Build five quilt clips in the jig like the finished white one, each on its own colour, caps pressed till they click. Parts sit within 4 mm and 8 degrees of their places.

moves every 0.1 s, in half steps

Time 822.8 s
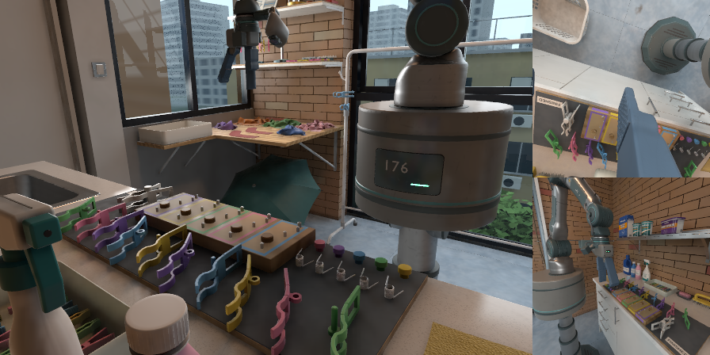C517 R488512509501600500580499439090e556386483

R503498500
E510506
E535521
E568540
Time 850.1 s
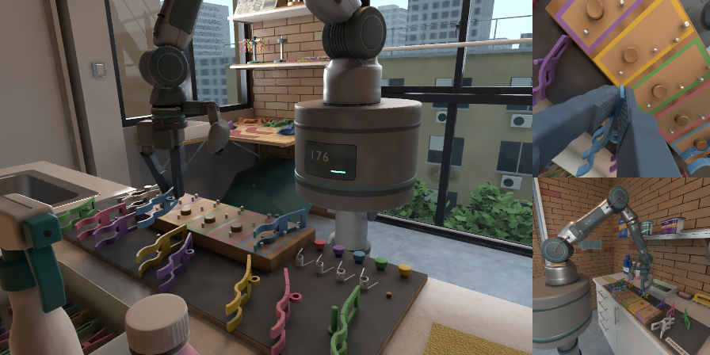C517 R453561429500600500599500489004e492415456

R608472493500516498500
R610478493500516496500
R610484494499516496500
R610488492500518498500
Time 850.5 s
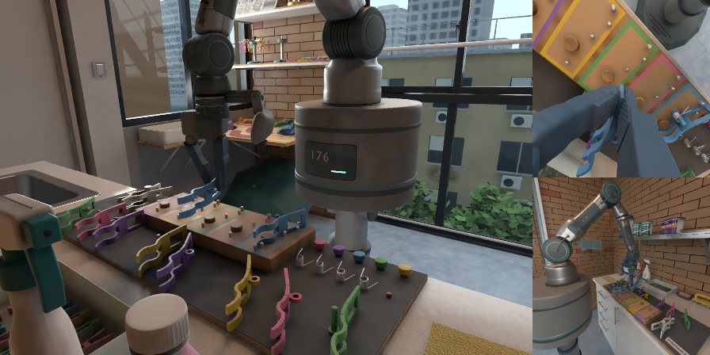C517 R476557427501600500597499477004e504406453

R611492493500518498500
R610496493500516498500
R602504494499512496500
R589508495499510496500
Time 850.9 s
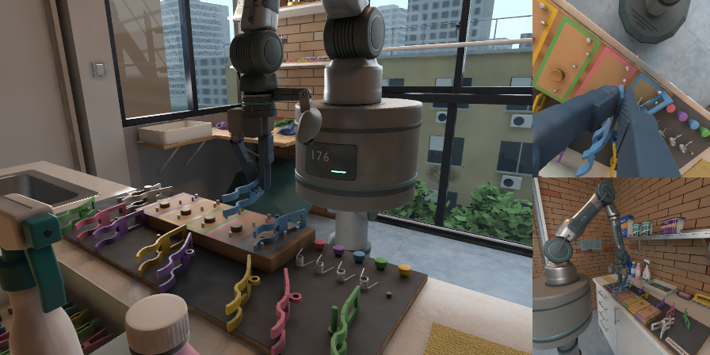C517 R498557426501600500594499467004e515402449

R565512497499506498500
R542514498
R521512499499502498500
R509508501
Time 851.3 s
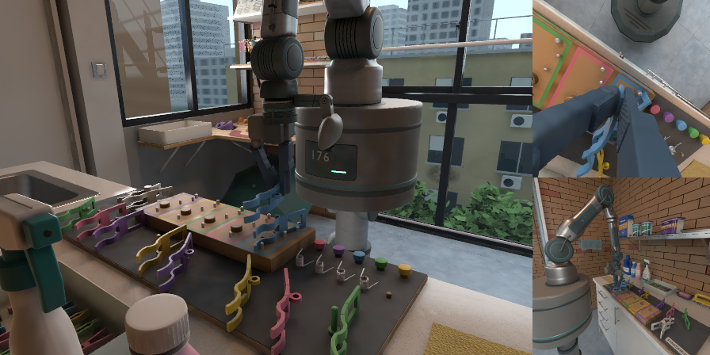C517 R506560425502600500593498464004e519403444

R503504501
hold
hold
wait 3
R500498504
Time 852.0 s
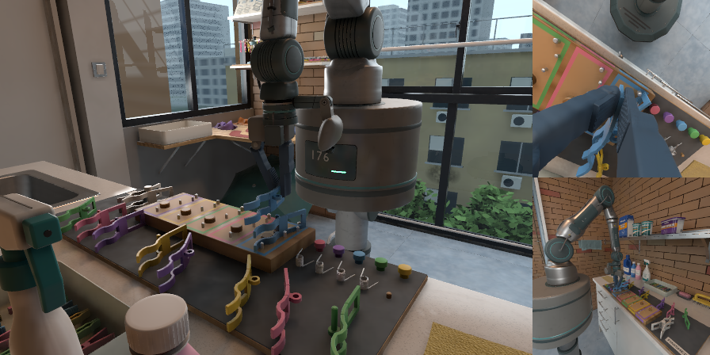C517 R506561425502600500593498464004e519403444

hold
hold
hold
R500508500
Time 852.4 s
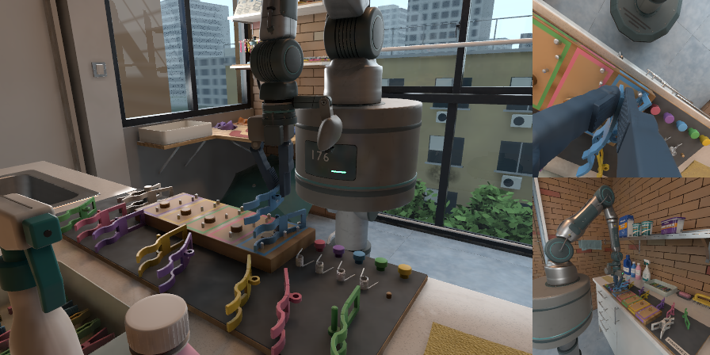C517 R506561425502600500593498464004e518403444

R499518498499498503500
R500526500
R500528500
R501528502
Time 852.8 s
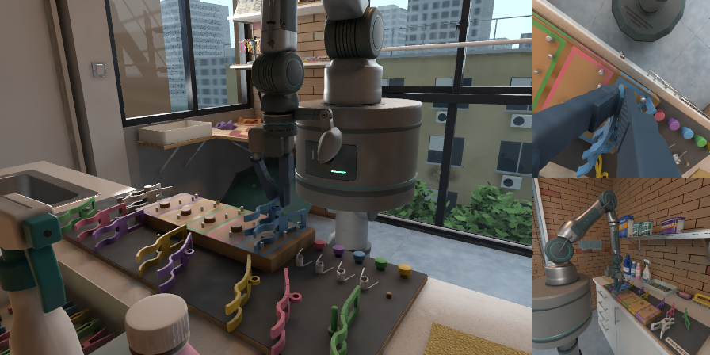C517 R506567425501600500594499465004e516408440

R501526502
R501522502
R501518502
R503510501
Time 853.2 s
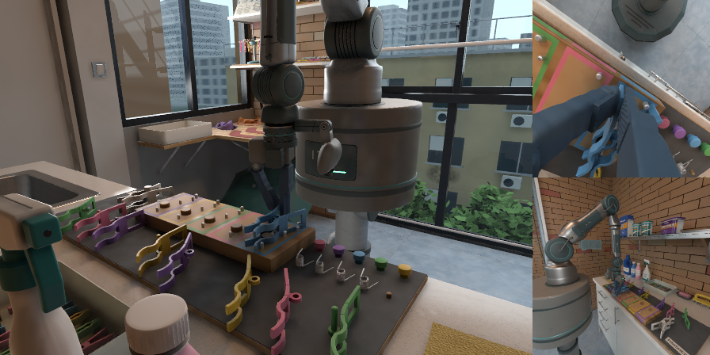C517 R505572425501600500594499465004e514412436

R503506501
hold
hold
hold
R501500502500500500510
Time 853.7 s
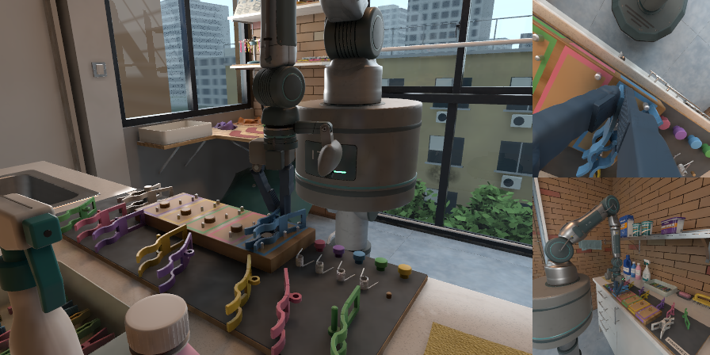C517 R506572424501600500594499465004e513413436

R501500502500500500509
hold
hold
R501498504
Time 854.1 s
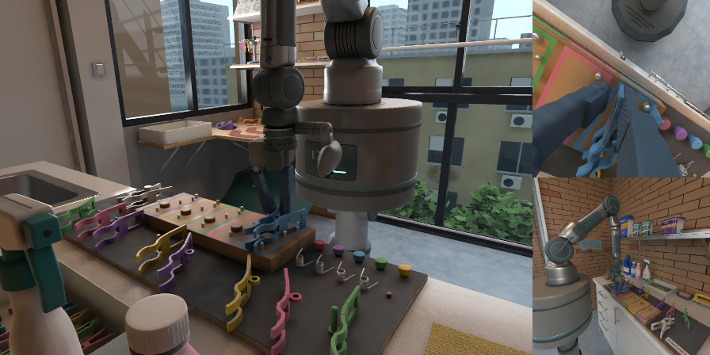C517 R505572424501600500594499465015e513413436

hold
R503492503
R504480500
R503466501
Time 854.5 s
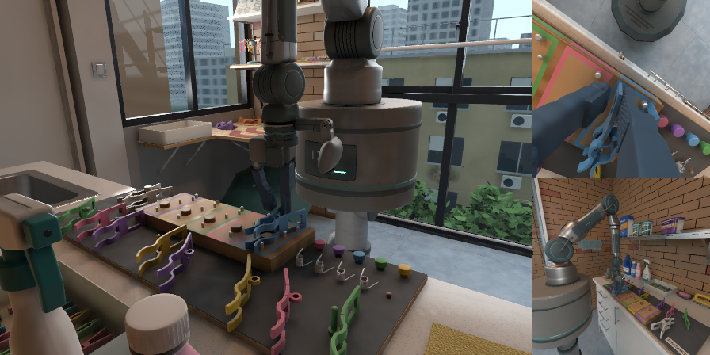C517 R506570424501600500594499465015e514412437

R500452504
R480450509
R452458515500502500500
R424470519500504500500
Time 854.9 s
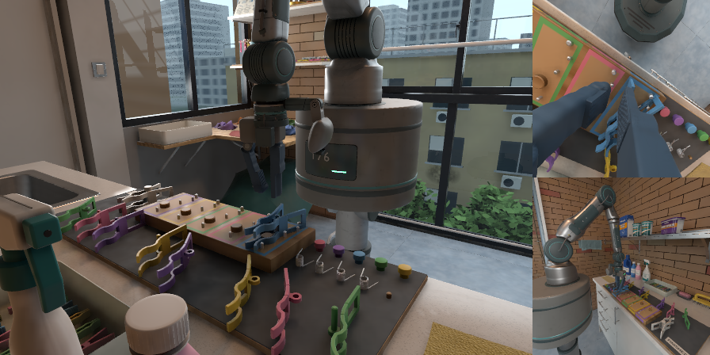C517 R499561426501600500593499464015e515404445

R407478524500506500500
R399484528500508500500
R397488528501508502500
R399492527501506502500
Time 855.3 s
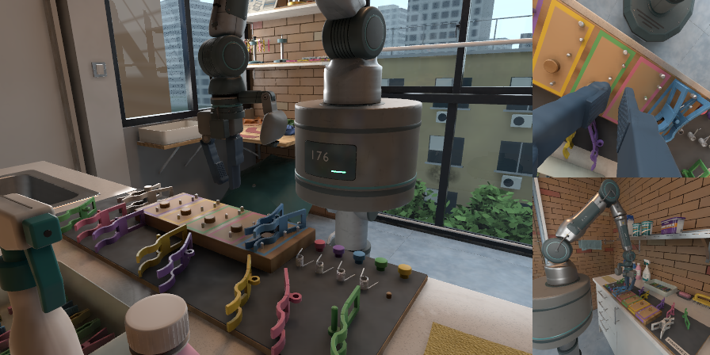C517 R478558432502600499591498459015e506404454

R398496527501506502500
R398498528501508502500
R398498527502508504500
R399500526502508504500
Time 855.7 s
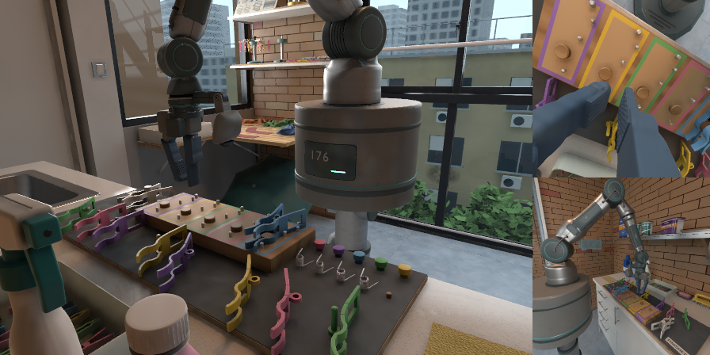C517 R455558437501600500589499455015e495408460

R402504526501508502500
R401506526501506502500
R400508526501506502500
R400510525501508502500
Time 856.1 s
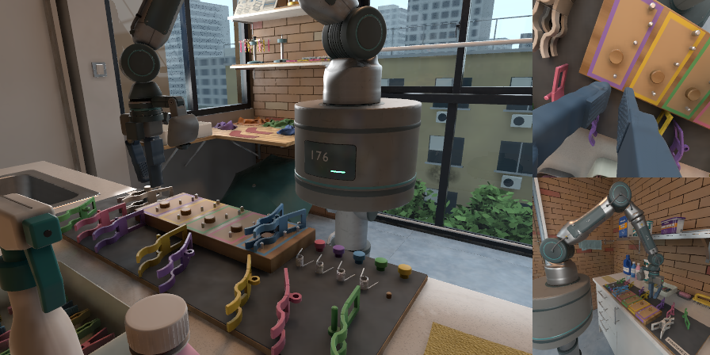C517 R433560443501600500587499450015e485416465

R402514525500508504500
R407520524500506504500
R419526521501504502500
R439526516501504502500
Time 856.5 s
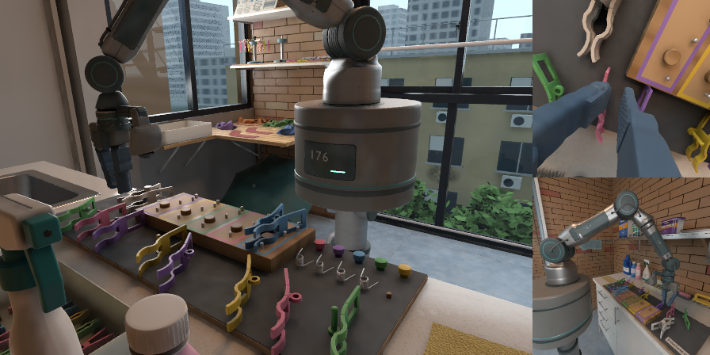C517 R414565448501600500584499446015e475427469

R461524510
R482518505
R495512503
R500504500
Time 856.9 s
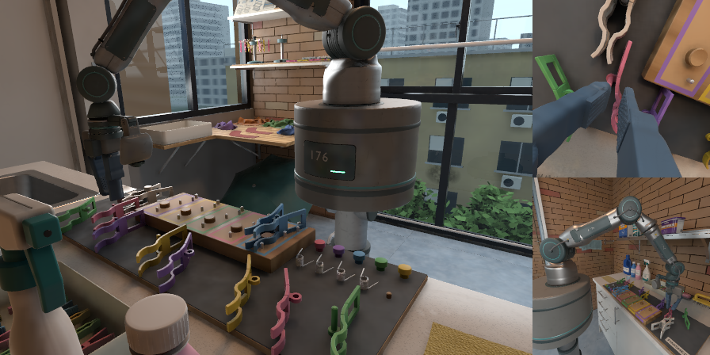C517 R410569449500600500584500446015e471433469

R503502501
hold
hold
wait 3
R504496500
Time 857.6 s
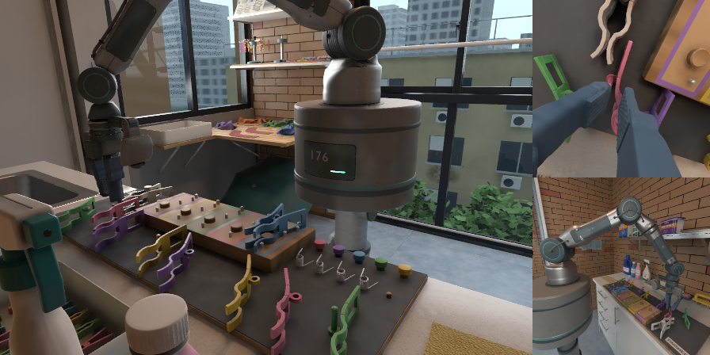C517 R410570449500600500584500446015e471434469

hold
R504496500
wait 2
R501488494500496500504
R497480488500490500500
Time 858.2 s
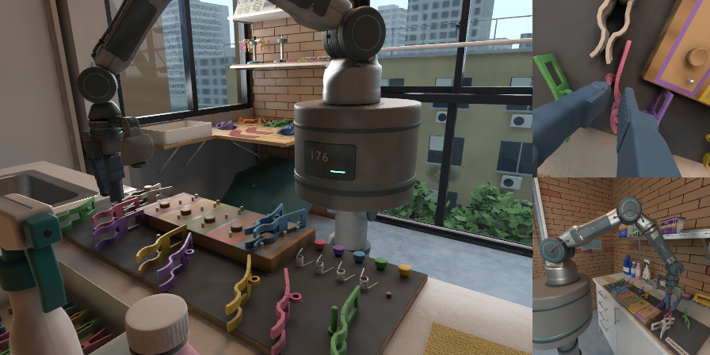C517 R410569449500600500585500447015e472433469

R491480475500480500500
R487488463500470500500
R485500456500466500500
R485510458500468500500
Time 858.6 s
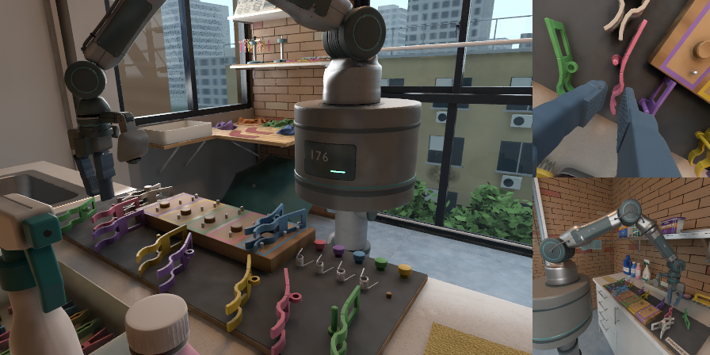C517 R407567442500600500593500464019e472436466

R489516470500474500500
R494516481500480500500
R499512490
R503508497498496500500
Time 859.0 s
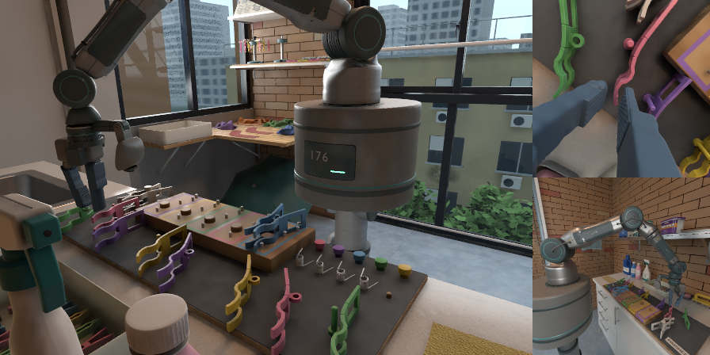C517 R405571437501600501598499478019e470441463

R502502500
hold
R502498500
hold
hold
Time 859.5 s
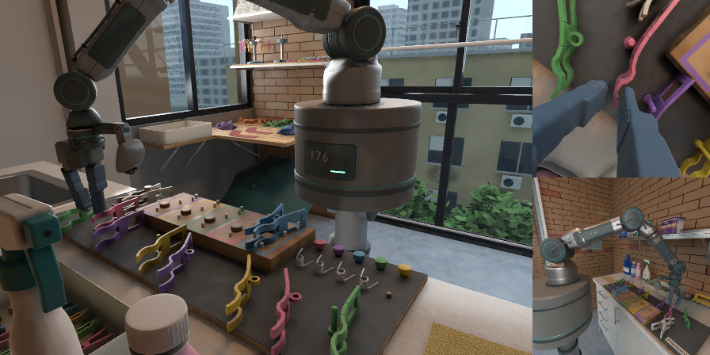C517 R405572436501600500598499479019e470442463

hold
R505504503502500502500
R507514503
R504524501
R500526502
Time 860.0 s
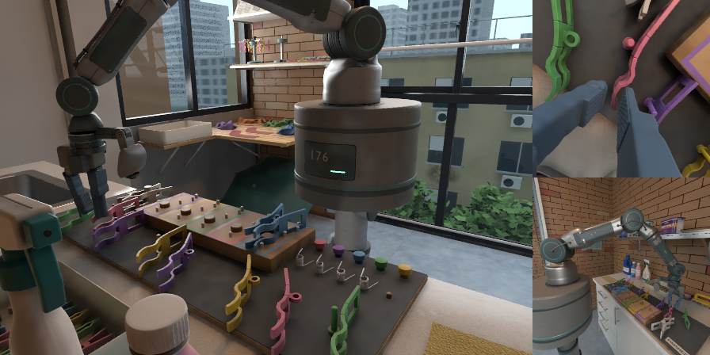C517 R405575437500600501598500479019e469444462

R500522502
R502514502
R502508502
R502502502
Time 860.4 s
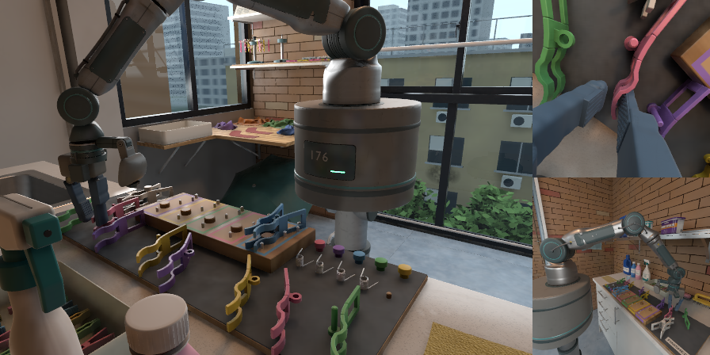C517 R405579437500600501598500479019e468447462

hold
R502498502500500500481
hold
hold
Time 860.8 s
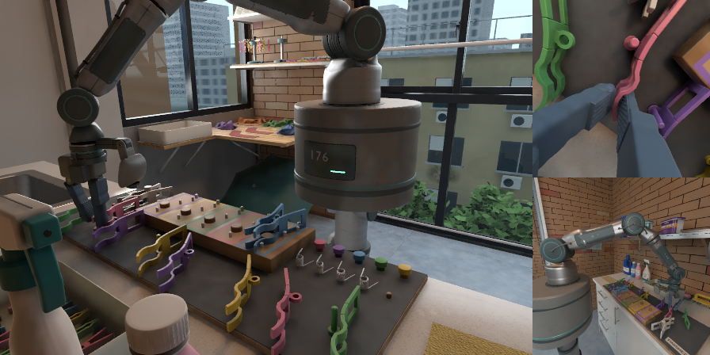C517 R405580437500600501598500479009e468448462

hold
R504494499
R504484499
R499476496
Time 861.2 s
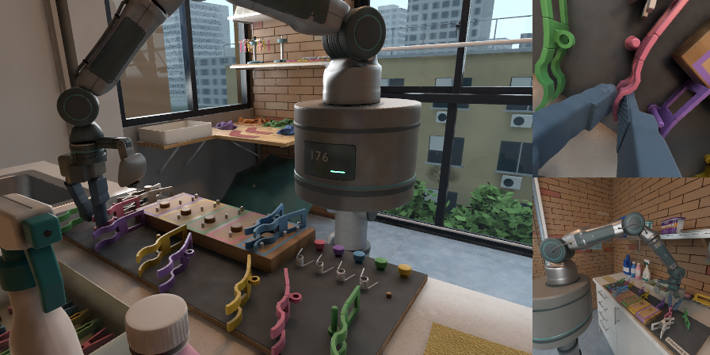C517 R405579437500600501598500479008e468447462

R488472482
R479478470500500498500
R478496466
R482514471500500498500
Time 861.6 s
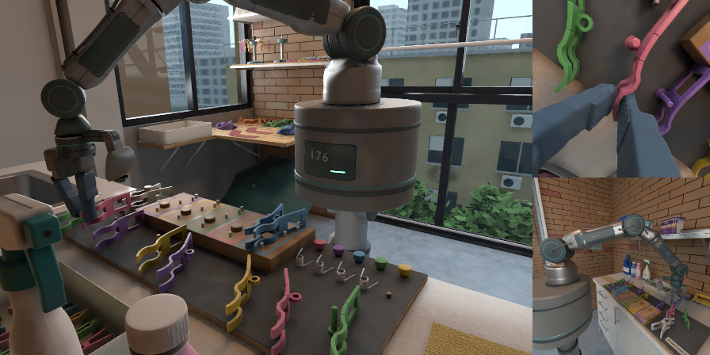C517 R400575432501600501598499479008e468450460

R490518484
R499514496
R502506502
R502502502
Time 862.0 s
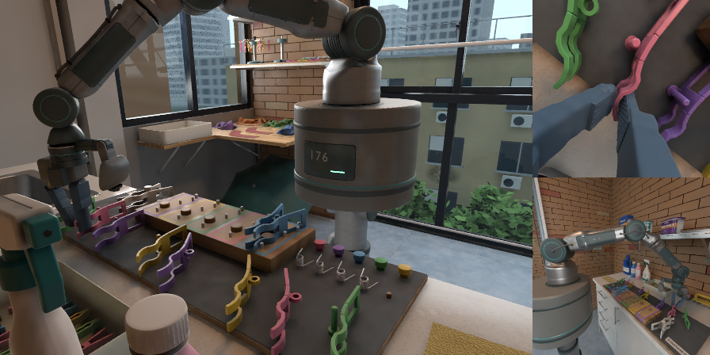C517 R399579430502600501598498479008e467455459

R502500500
R504500499500500500511
hold
hold
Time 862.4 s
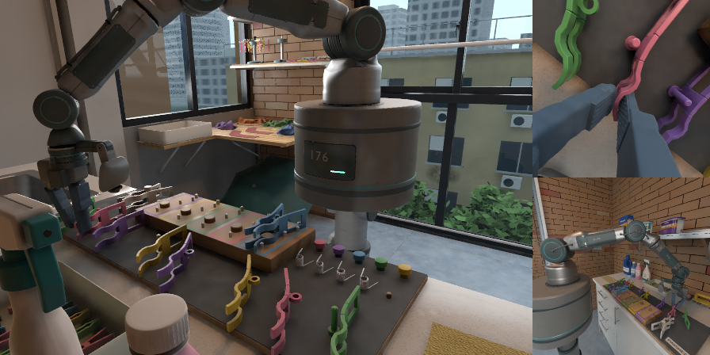C517 R399580429502600501598498479008e467456459

hold
hold
R504486501
R506474501500500500496
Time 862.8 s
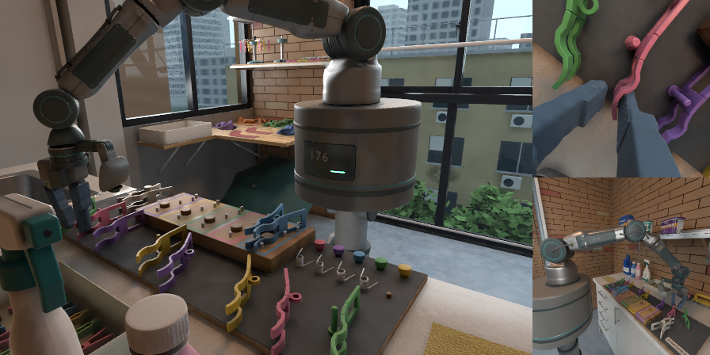C517 R399579430502600501598498479019e467455459

R506456501
R508446507500502500500
R513450524500512502500
R522462544500522502500
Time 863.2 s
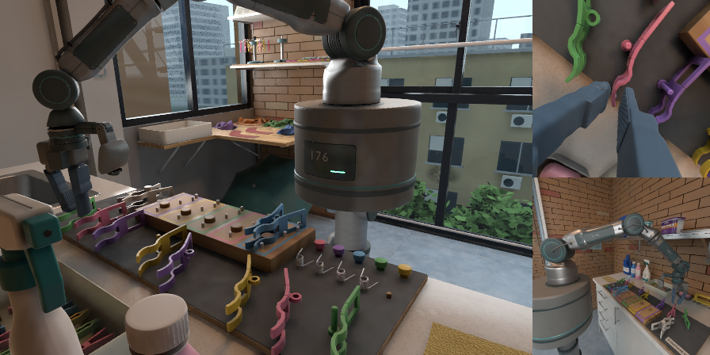C517 R400570431501600501597499475015e469446461

R529474559500528502500
R530484566500532500500
R532496565500532500500
R528504560501530502500
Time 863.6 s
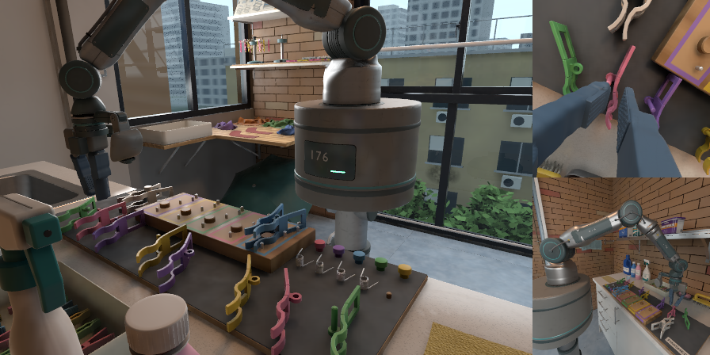C517 R406567445501600500589500454015e471435468

R522510543501520502500
R516510528502512499500
R510510513
R506506506
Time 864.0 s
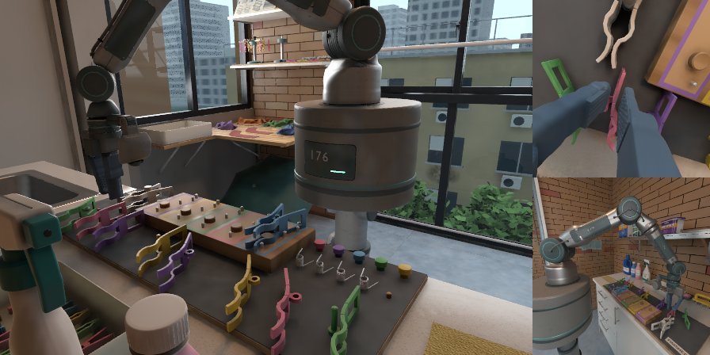C517 R409569451500600501583500445015e471434470

R504502502
R504500502
hold
hold
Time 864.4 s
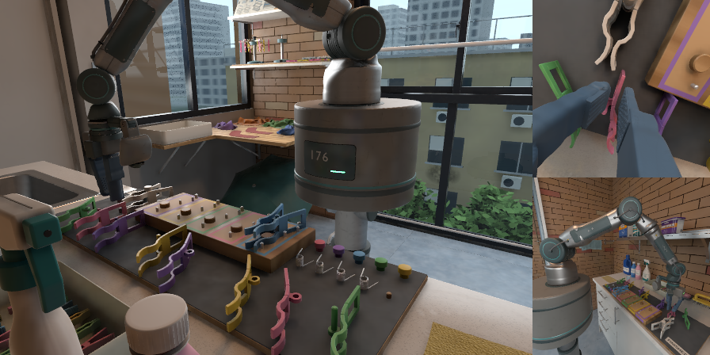C517 R409570451501600501584500445015e471434470

hold
R503508501499502503500
R504520499499504503500
R504530502498504501500
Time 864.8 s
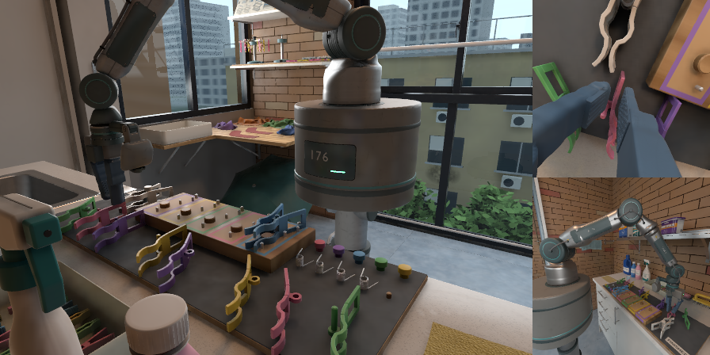C517 R409574451500600501583501444015e470436470

R501530502
R499524503
R501516502
R501508502
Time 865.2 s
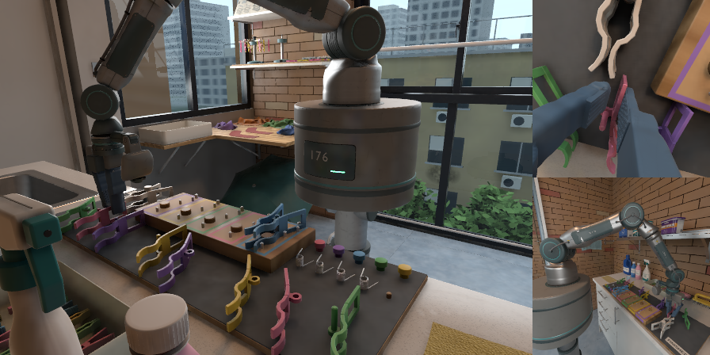C517 R409579452500600500582500443015e468440470

R503504501
hold
R503498501
R503498501500500500485
hold
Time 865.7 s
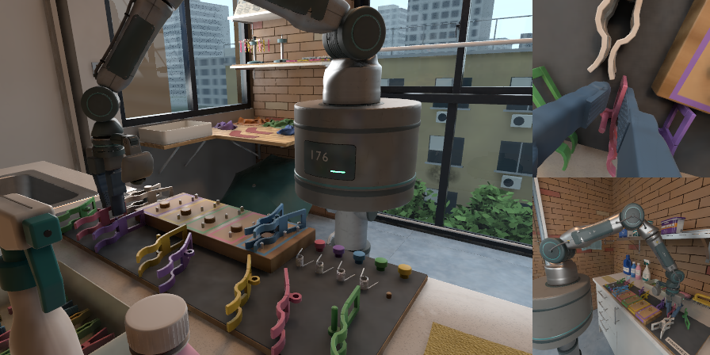C517 R409580452500600500582500443015e468441470

hold
hold
hold
hold
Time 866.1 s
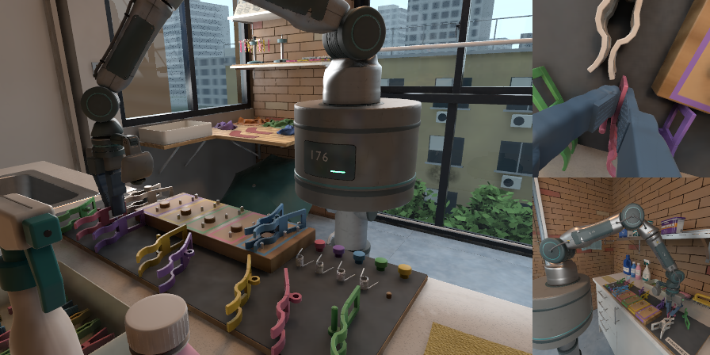C517 R409580452500600500582500443004e468441470

R503494501
R503484501
R509470499
R532454493500502500500
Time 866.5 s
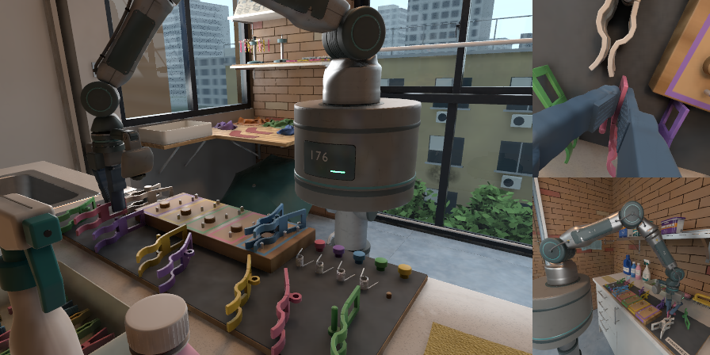C517 R410576451500600500582500443004e469439470

R556444486500504500500
R580448479500508500500
R598458475499512498500
R608470471499514498500
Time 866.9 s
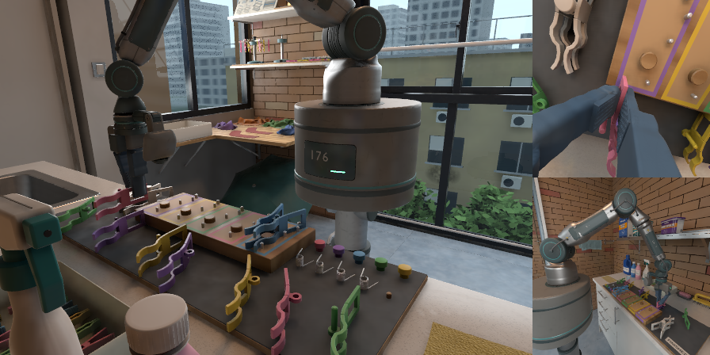C517 R427566447499600500578501437004e478424468

R609476471500514497500
R610482470500514497500
R610486471499514498500
R612490471499512499500
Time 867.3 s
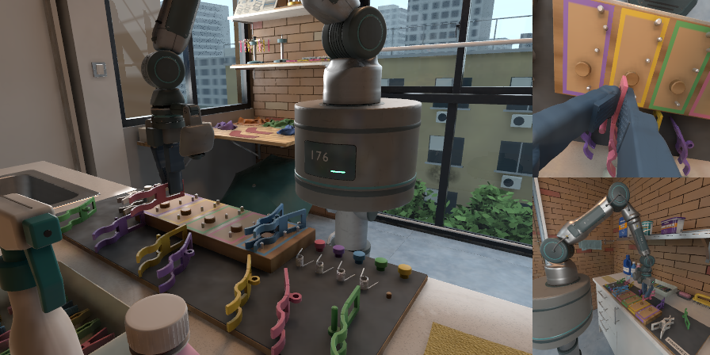C517 R450563440500600500571500430004e488414462

R611492471499512499500
R610494469497514497500
R610496469497514497500
R610502470499514499500
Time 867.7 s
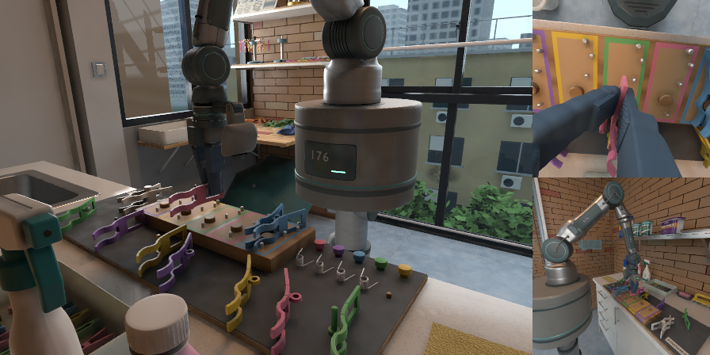C517 R473562433500600499564499423004e499408455

R610506470498514499500
R602510472500512497500
R592514475500508497500
R567516482498504499500
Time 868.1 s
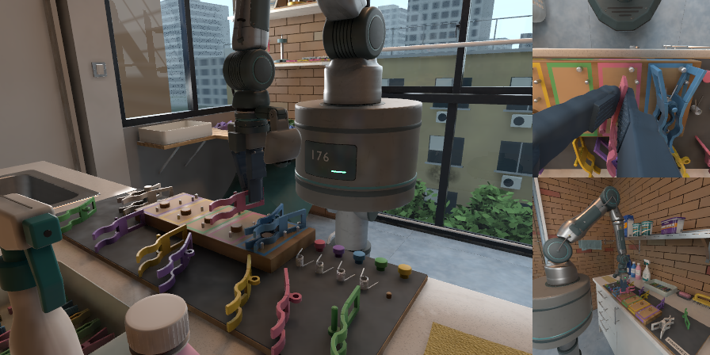C517 R494565428501600499558499418004e508407446

R543516489498502499500
R522512496
R508510499
R503504500
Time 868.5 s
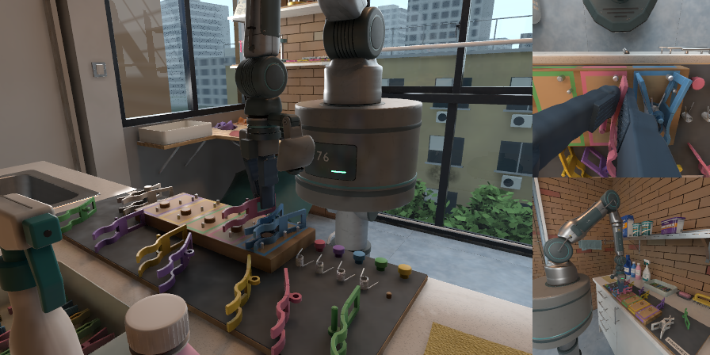C517 R498568427501600499557499418004e510410442

hold
R502498501
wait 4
R500500503
hold
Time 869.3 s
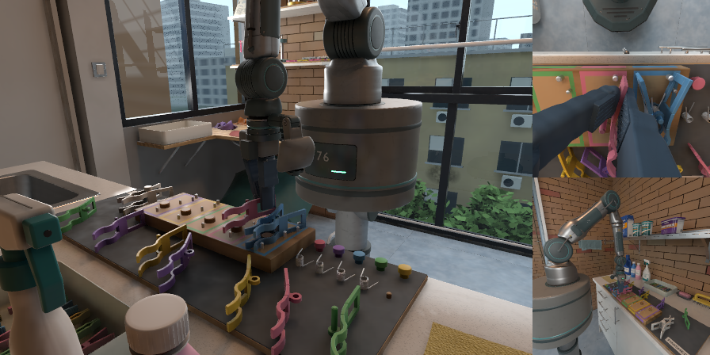C517 R498568426501600499557499418004e510410442

hold
R500498503
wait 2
R500504503
R499510504
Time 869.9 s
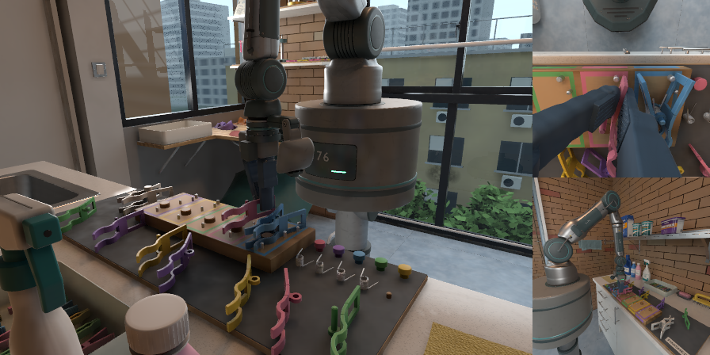C517 R497569427501600499557499418004e509410442

R499514504498502499500
R500512503
R502508501
R503506502
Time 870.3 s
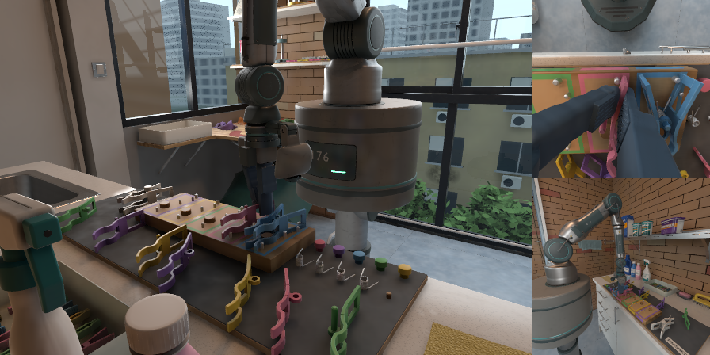C517 R497572427502600498556498417004e507413440

hold
hold
hold
R503500502500500500510
R502500501500500500509
